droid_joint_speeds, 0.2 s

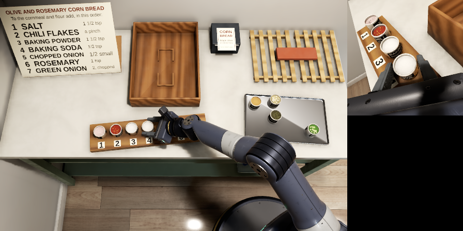R joints -12 58 72 87 20 77, 720 221 49, 62 48 -62, 61 -79 0, 50. Torso joints 512. Base. Camera 319 375 1202, 31 -21 -93, -57 -82 0

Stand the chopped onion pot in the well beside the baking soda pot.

[0.02, -0.26, 0.08, -0.51, 0.01, 0.55, 0.55, 0.000, 0.000, 0.000, 0.00]
